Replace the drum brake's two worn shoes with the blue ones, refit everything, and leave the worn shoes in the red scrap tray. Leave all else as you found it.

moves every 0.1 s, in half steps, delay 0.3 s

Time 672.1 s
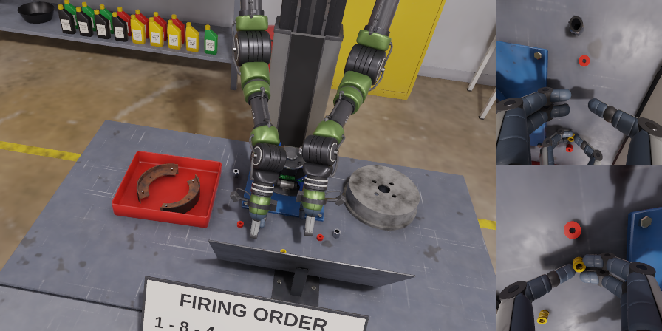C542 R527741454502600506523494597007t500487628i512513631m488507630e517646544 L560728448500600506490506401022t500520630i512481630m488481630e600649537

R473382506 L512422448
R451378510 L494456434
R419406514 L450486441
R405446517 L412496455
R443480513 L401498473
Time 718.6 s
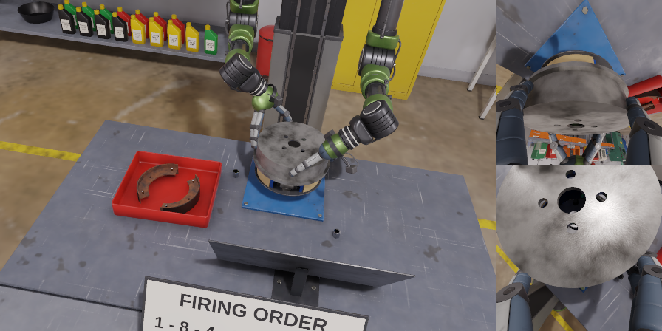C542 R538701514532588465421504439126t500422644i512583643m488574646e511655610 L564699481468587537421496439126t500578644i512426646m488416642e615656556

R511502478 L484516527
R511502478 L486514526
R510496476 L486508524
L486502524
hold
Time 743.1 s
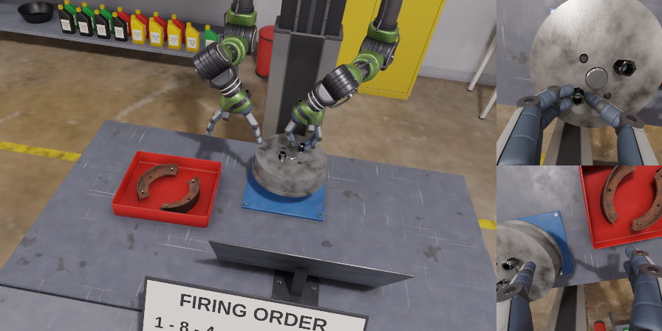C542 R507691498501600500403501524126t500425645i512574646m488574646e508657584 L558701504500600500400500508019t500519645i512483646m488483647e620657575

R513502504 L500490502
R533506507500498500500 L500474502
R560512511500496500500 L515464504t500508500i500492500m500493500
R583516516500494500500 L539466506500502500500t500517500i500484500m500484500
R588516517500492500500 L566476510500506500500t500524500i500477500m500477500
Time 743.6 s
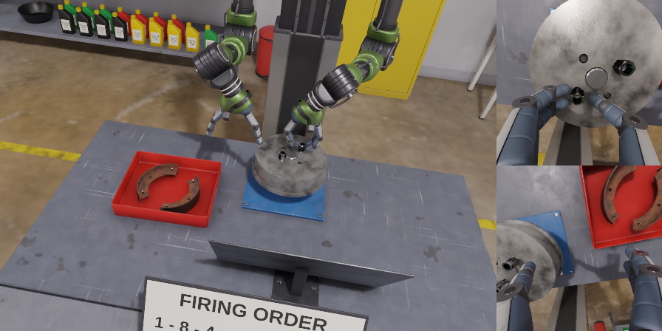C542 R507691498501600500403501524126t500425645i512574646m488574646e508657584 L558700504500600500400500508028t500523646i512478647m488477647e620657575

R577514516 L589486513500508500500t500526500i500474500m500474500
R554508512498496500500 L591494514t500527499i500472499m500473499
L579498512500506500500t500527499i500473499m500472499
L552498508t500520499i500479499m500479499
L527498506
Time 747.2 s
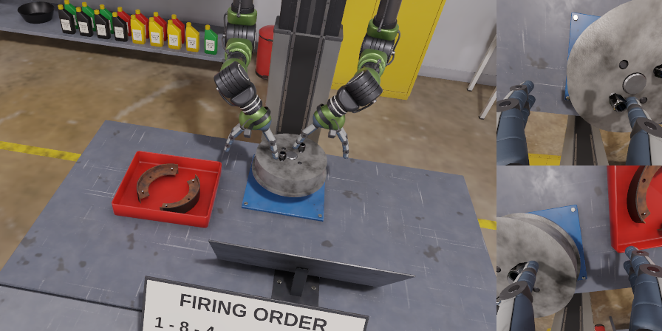C542 R521703497501600500402501521126t500429647i512574646m488574646e509657587 L573702502500600500401500512126t500579644i512426646m488426646e622657581

R527500490 L526502488t500495502
R521498481t500494498 L521500481t500496502
R514498476t500496498 L516500475
R507498469t500497499 L508498471
R499498466 L499498466t500501500
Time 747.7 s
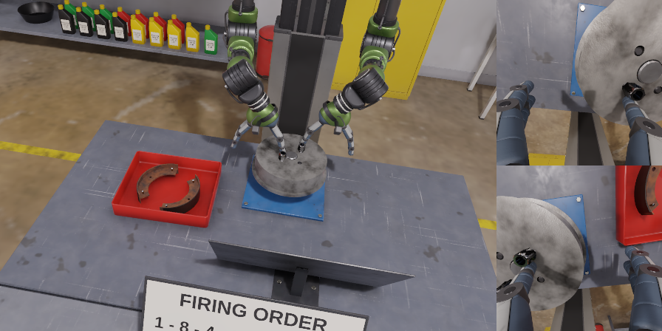C542 R526703501500600500402500519126t500426646i512574646m488574646e509657589 L578702505500600501401500514126t500575645i512426646m488426646e622657584

R491500467t500502501 L491500469t500503499
R482500474t500505502 L484500474t500504498
R477500483t500506503 L478498485t500506498
R475500496t500506502 L475496494t500505498
R477498506t500505502 L477498506
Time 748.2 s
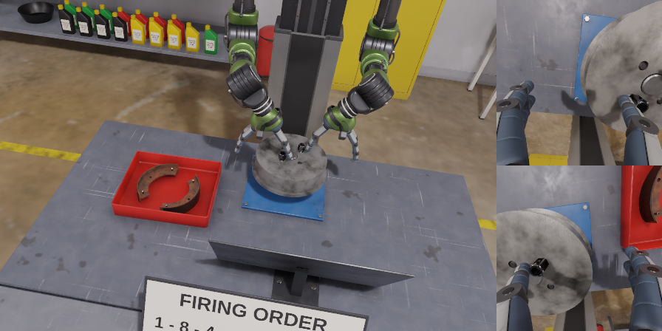C542 R528702494500600500402500519126t500418642i512574646m488574646e510657584 L581702499500600501401500514126t500570648i512426646m488426646e621657579

R477498512t500505502 L480498513
R482498517 L483500519
R488498524t500502501 L488500524
R494500529t500501501 L493500531
R501500534 L502500536
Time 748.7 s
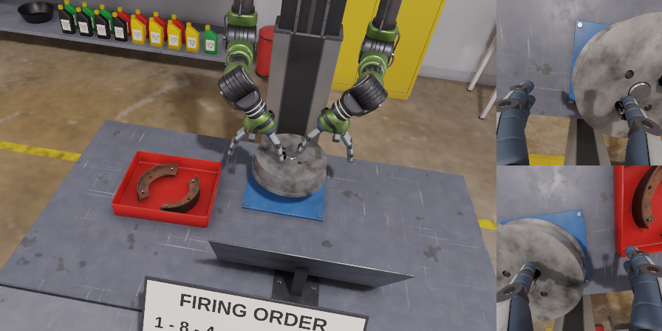C542 R523703492500600500402500520126t500426645i512574646m488574646e509657582 L576702497500600500401500513126t500575646i512426646m488426646e620657576

R509498535t500498499 L509498535t500498501
R517498532t500496498 L519500531
R523498519t500495498 L525500520t500495502
R528500510t500493497 L528502510t500494502
R528500498 L528502498t500493503
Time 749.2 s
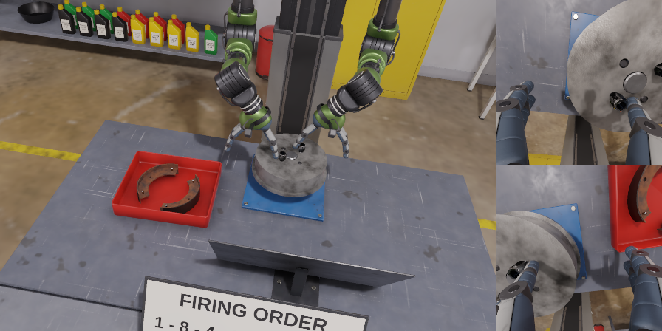C542 R521703497500600500402500521126t500429648i512574646m488574646e509657587 L573702502500600500401500512126t500579644i512426646m488426646e622657581

R527500490t500493497 L527502490
R521498481t500494498 L522500483t500496502
R514498476 L516498475
R507498469 L509498468
R499498468 L501498465
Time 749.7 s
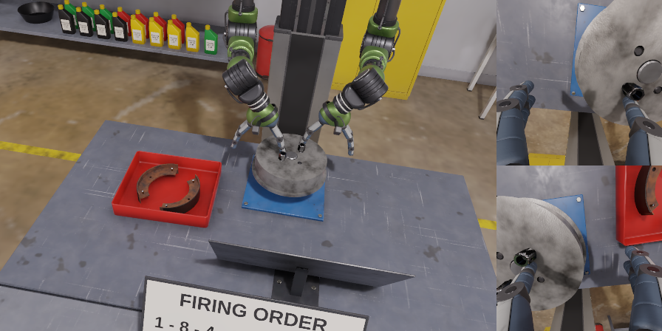C542 R526703500500600500402500519126t500426646i512574646m488574646e509657589 L579702505500600501401500514126t500574646i512426646m488426646e622657584

R496500474t500502501 L496500474t500503499
Rt500504501 Lt500504498
Rt500505502 Lt500505498
Rt500506502 Lt500505498
Rt500506503 Lt500505498
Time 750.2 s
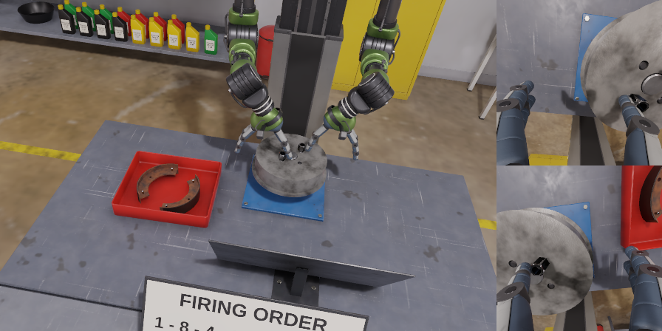C542 R529703495500600500402500519126t500419643i512574646m488574646e510657584 L581702500500600501401500514126t500570648i512426646m488426646e621657579

Rt500507503 Lt500506497
R492500501t500507503 L494498503t500506497
R485500496t500508503 L488498498t500507497
R477500495t500508503 L479498495
R473500496 L473498494t500508497
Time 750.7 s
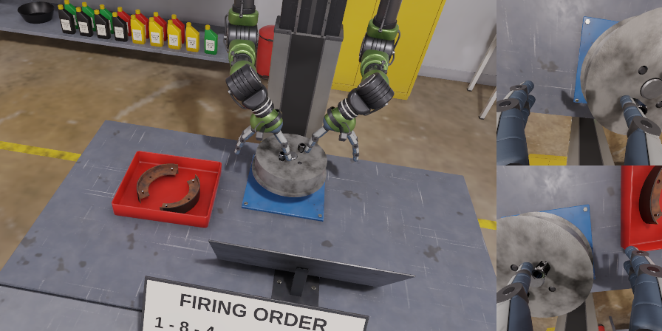C542 R528703494500600500402500520126t500421644i512574646m488574646e510657584 L581702499500600500401500513126t500572647i512426646m488426646e621657579

R472502502t500507503 L472498500
R471502508t500507503 L471498508t500509496
R474500518 L476498518
R482498525 L482498525t500504498
R490498530t500500501 L490500530t500501500
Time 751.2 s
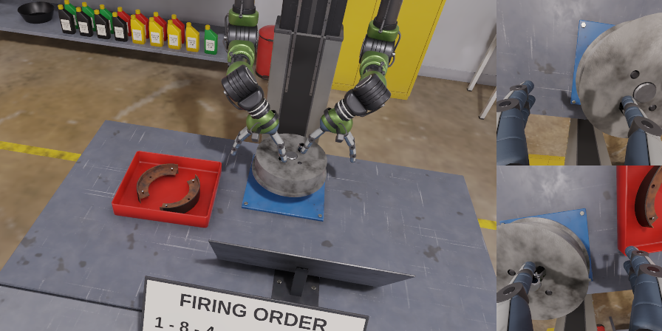C542 R525702492500600500402500520126t500425645i512574646m488574646e509657582 L577702497500600500401500512126t500575646i512426646m488426646e620657577

R499498531t500498499 L499500531t500498501
R506498527t500496498 L506500527t500495502
R512500524t500496498 L512500526t500494503
R517500520 L517500522t500493503
R523500515t500495498 L523498515t500493503
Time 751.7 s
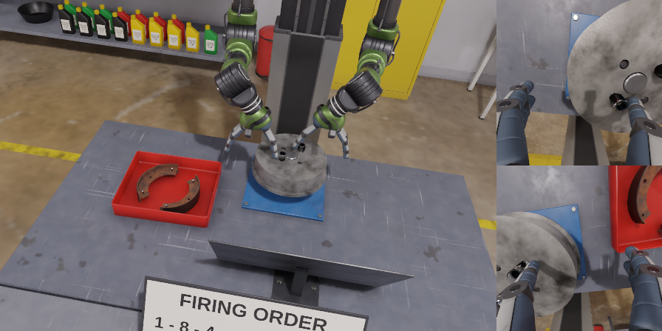C542 R521703497500600499402500520126t500430648i512574646m488574646e509657586 L573702502500600500401500513126t500581643i512426646m488426646e621657579

R528500508 L525500506
R528498500t500493497 L528500498t500494502
R524498488 L524500488t500495502
R519498479t500494498 L519500479
R512498474 L510500474
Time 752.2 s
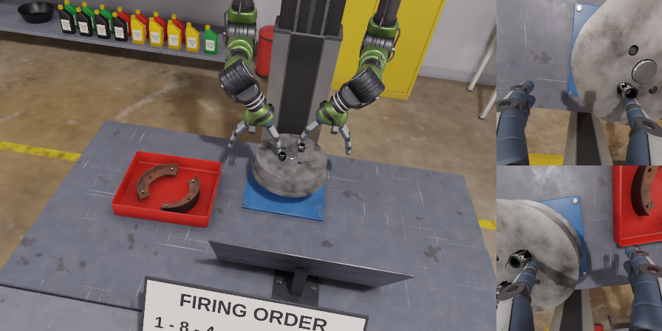C542 R524703501500600500402500520126t500428647i512574646m488574646e509657590 L577702506500600500401500514126t500576645i512426646m488426646e623657584

R503498469t500497499 L503498467t500499500
R493500467 L495500464t500501500
R485500468t500502500 L488500472t500504499
R478500477t500505502 L481500479
R474500488t500507503 L476498489t500506498
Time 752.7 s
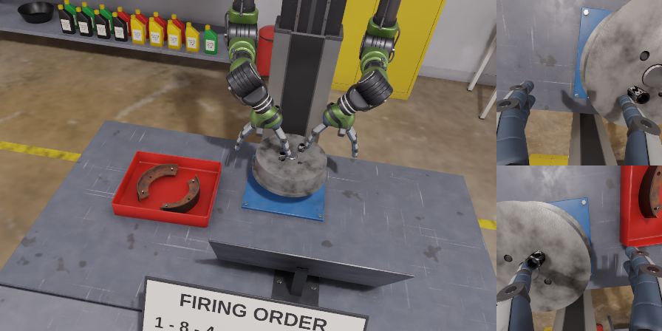C542 R528702498500600500402500518126t500420644i512574646m488574646e510657586 L581702502499600500401499514126t500570647i512426646m488426646e621657582

R474500500t500507503 L471498498t500508497
R473500510t500507503 L473498510t500508496
R476498518t500506502 L477498520t500507496
R482500525t500505502 L482498527t500506497
R488500530 L489498532
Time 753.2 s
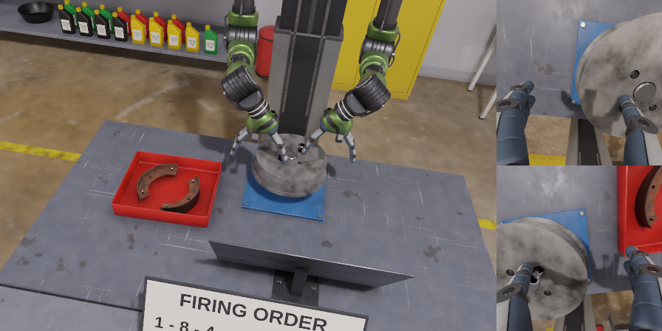C542 R525703492500600500402500520126t500422644i512574646m488574646e509657582 L577702497500600500401500513126t500572647i512426646m488426646e620657577

R497500535t500501501 L497500535
R507498533t500499500 L505500534t500499501
R512498528t500497499 L512500528t500497501
R519498519t500497499 L517500522t500496502
R522500513t500496498 L522500513t500496502
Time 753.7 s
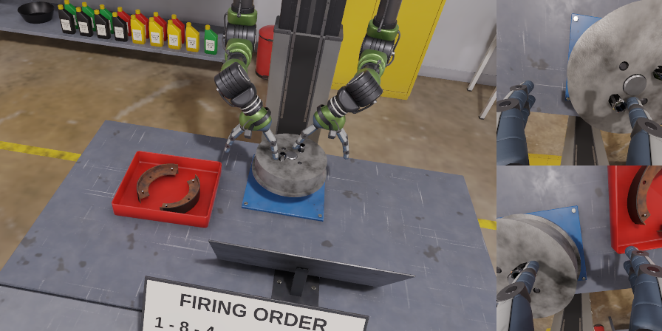C542 R521703495500600499402500521126t500429647i512574646m488574646e509657586 L573702501500600500401500513126t500580643i512426646m488426646e621657579

R525500506t500495498 L525500504t500496502
R526500498t500494497 L526500498t500496501
R523498488t500494498 L523498490t500496501
R519498481 L519498481t500496501
R512498474 L512498474t500498501
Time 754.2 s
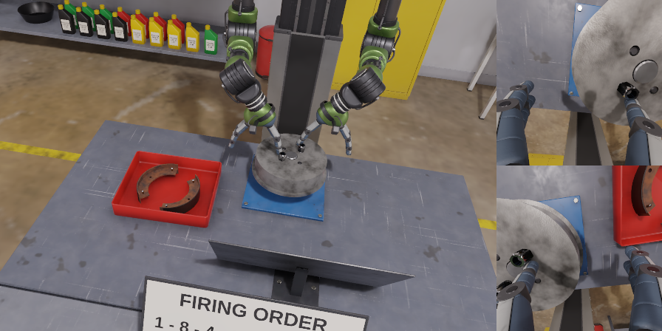C542 R524703501500600500402500519126t500428647i512574646m488574646e509657590 L577702506500600500401500513126t500577645i512426646m488426646e623657584

R503498469t500497499 L503500469t500499501
R493500467 L495500466
R485500470t500502500 L485500470t500503499
R478502477t500504501 L478498477t500504499
R474500486t500506502 L474498488t500506498
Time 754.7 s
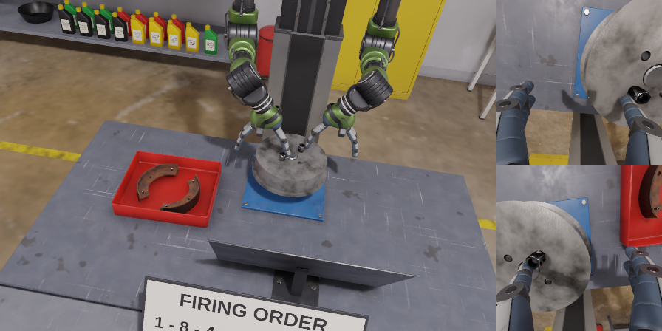C542 R528702498500600500402500518126t500422644i512574646m488574646e510657586 L581702503500600501401500514126t500572646i512426646m488426646e621657582

R471500498t500507503 L471498498t500508497
R473500508t500507503 L471498508t500508496
R478498514t500505503 L478498514t500507497
Rt500504502 Lt500506497
hold
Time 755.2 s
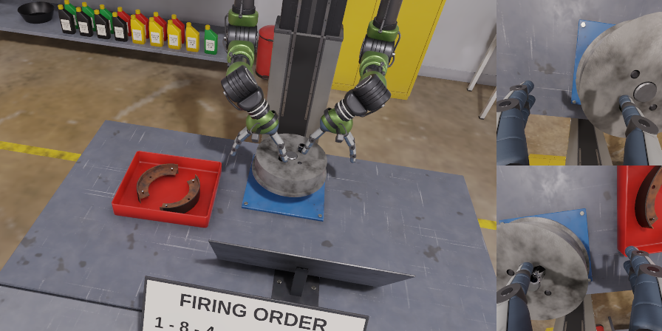C542 R525703492500600500402500519126t500421644i512574646m488574646e509657582 L578702497500600501401500513126t500571648i512426646m488426646e620657577

Rt500502501
R501500504 Lt500501500
Rt500499500 Lt500499501
R501500504 Lt500498501
R499500508t500498499 L499500508t500497501
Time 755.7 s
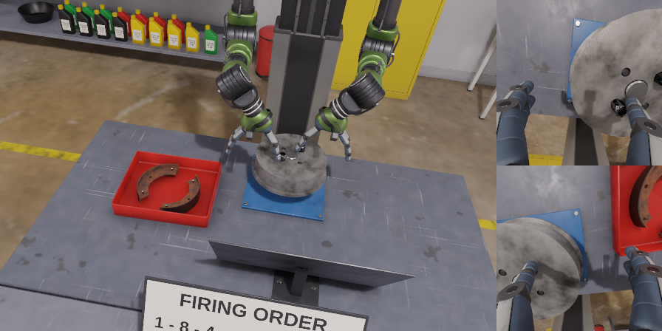C542 R522702493500600499402500520126t500428647i512574646m488574646e509657583 L574702498500600500401500513126t500579644i512426646m488426646e620657577

R498500512t500497498 L498500512t500496502
R498500516 L497500519t500496502
R501498520t500497498 L499498520t500495502
R503498522t500496499 L501498520t500495502
R505498521 L505500519t500495502
R507498519t500494498 L507500519t500494502
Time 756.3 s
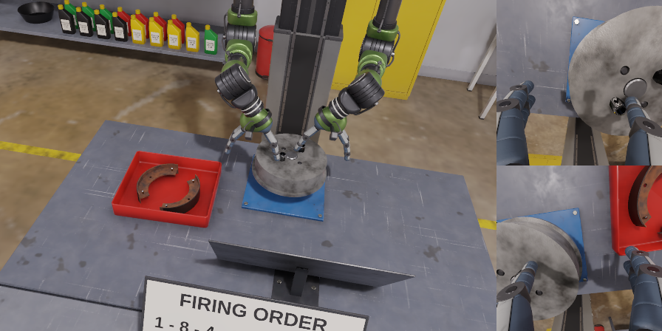C542 R521703494500600499402500521126t500427646i512574646m488574646e509657584 L574702499500600501401500512126t500578644i512426646m488426646e621657578

R509498517t500494497 L509500519t500494503
R512498514t500494497 L512500514t500493503
R514500512t500493497 L514502512
R514500512 L514502510t500492503
R516500510t500491496 L516500510
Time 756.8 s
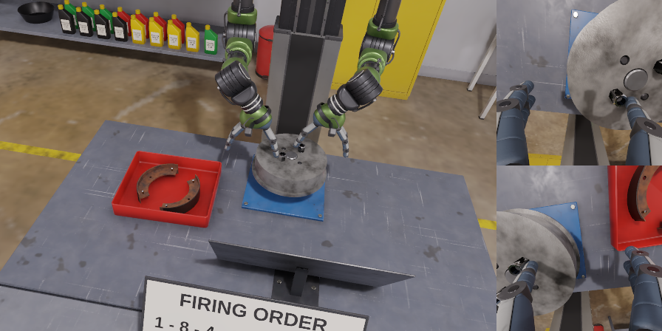C542 R521703498500600500402500520126t500428647i512574646m488574646e509657587 L574702503500600500401500513126t500578644i512426646m488426646e622657581

R519498507t500490495 L517500507t500492503
R521498503 L519500503
R520496499t500492496 L518500499
R517498495 L517500495t500497502
R513498494t500497499 L515500494t500499501
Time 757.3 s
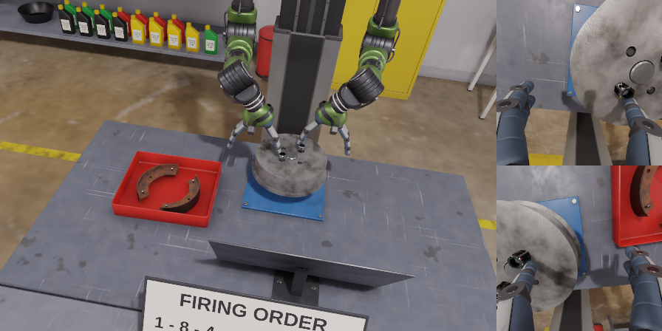C542 R523703501500600500402500519126t500426646i512574646m488574646e509657589 L576702505500600501401500514126t500574646i512426646m488426646e623657583

R511500492t500500501 L513498492t500501500
R509500493t500502501 L509498493t500503499
R509500493t500504502 L508498489t500503498
R507498491t500505502 L506498487t500503498
R506498487t500505502 L506498485t500504498
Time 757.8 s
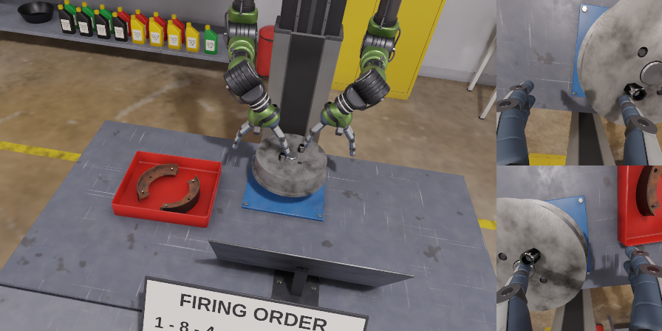C542 R527703500500600500402500519126t500418642i512574646m488574646e510657589 L579702505500600501401500514126t500571648i512426646m488426646e622657584

R504498485t500505502 L502498484t500505498
R500500484 L499498482
R496500484t500504502 L495496483t500506498
R494500485t500504502 L494496485
R492500487t500505502 L492498487t500506497
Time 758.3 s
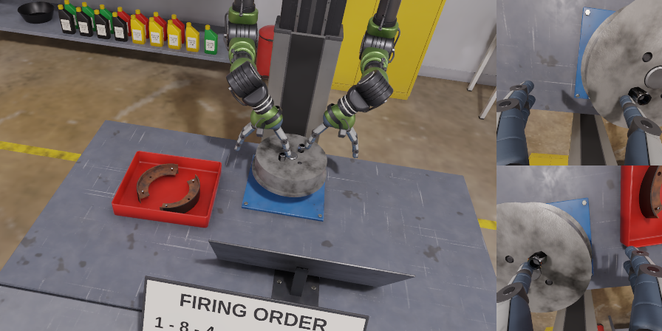C542 R529702497500600500402500519126t500422644i512574646m488574646e510657586 L581702503500600501401500514126t500571647i512426646m488426646e621657582

R488500490t500506503 L490498489t500506497
R487500492t500506503 L486498490t500507497
R485500492t500506503 L484498490
R485502494t500507502 L483498493t500508496
R484502498t500507502 L481498497t500509496
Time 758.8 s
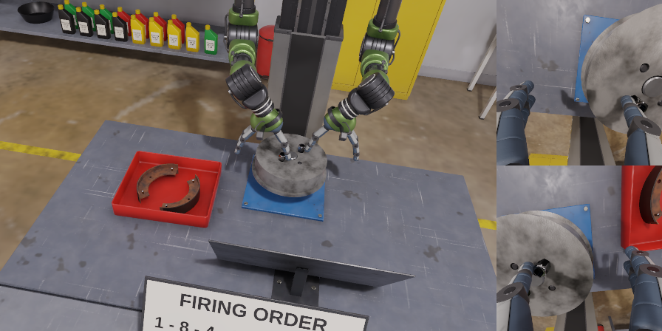C542 R528702494500600500402500519126t500423645i512574646m488574646e510657583 L581702499500600501401500514126t500573646i512426646m488426646e621657579

R482500501t500506502 L482498501
R483500505t500504502 L483498505
R485500506 L485498508
R487500510 L485498510t500501499
R488498512t500499500 L488498512
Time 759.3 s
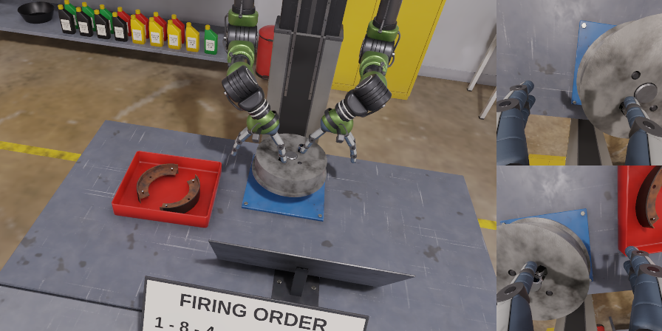C542 R526703492500600500402500520126t500427646i512574646m488574646e509657582 L578702497500600500401500513126t500578644i512426646m488426646e620657577

R490498514 L490500512t500498501
R492498513t500497498 L492500513t500497501
R495500517t500498498 L494500515t500496502
R495498519t500497498 L495498517t500496502
R499498520 L499498518t500496502
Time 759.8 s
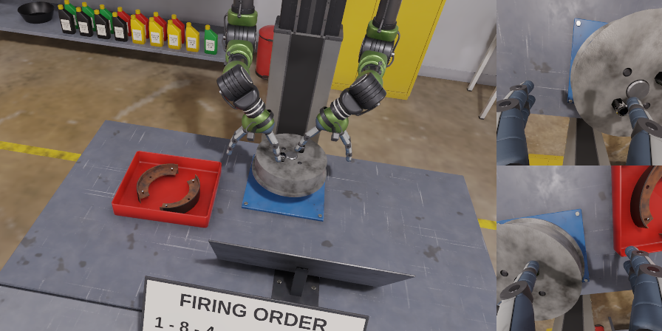C542 R522703493500600499402500520126t500428647i512574646m488574646e509657583 L575702498500600500401500513126t500580643i512426646m488426646e620657577

R501498522t500496499 L501498518t500495502
R505498521t500495498 L505500519t500495502
R507498521t500494498 L507500519
R511498519t500493497 L509500517t500495502
R512498514t500493497 L510500515t500494503
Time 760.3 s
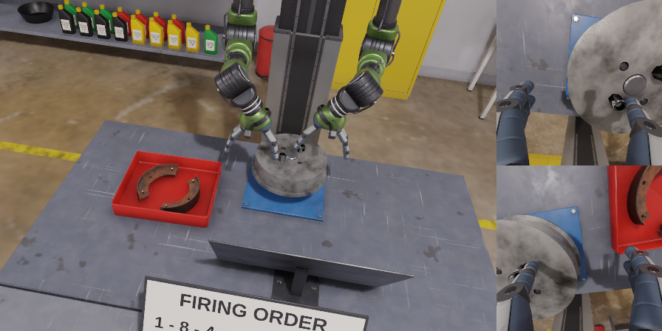C542 R521703495500600499402500521126t500429647i512574646m488574646e509657585 L573702501500600500401500513126t500578644i512426646m488426646e621657579

R514498512t500492497 L512500512
R516500512 L514500512t500493503
R518500509t500491496 L518502509
R519498505t500490495 L519502505
R519498503t500489495 L519500503
